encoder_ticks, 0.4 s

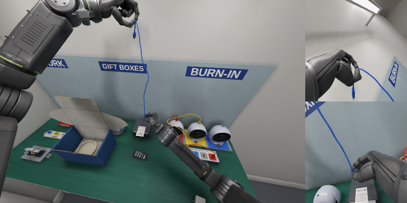R joints 20 18 -41 112 -8 -49 109, 558 6 1001, 47 79 -40, 87 -50 2, 2, tips 13 31 104, 20 46 105, 5 45 106, -8 35 47, -18 35 43. L joints 102 29 -60 69 128 -46 -27, 593 12 1456, 23 -76 -61, -27 55 -79, 0, tips 15 -33 91, 17 -44 92, 5 -38 55, -8 -35 48, -18 -35 44. Torso joints 779. Base. Camera 140 -6 1461, 78 -6 -63, -8 -100 0
2276,2256,1586,3320,1961,1487,3293,2,13,31,104,20,46,105,5,45,106,-8,35,47,-18,35,43,3213,2377,1361,2830,3508,1528,1739,0,15,-33,91,17,-44,92,5,-38,55,-8,-35,48,-18,-35,44,779,0,0,2048

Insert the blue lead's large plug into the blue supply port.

2227,2257,1609,3355,1910,1471,3317,0,15,46,98,18,39,102,4,36,101,-8,34,48,-18,35,43,3193,2383,1355,2858,3498,1536,1735,0,15,-38,88,17,-39,89,6,-38,55,-8,-35,48,-18,-34,45,779,0,0,2048
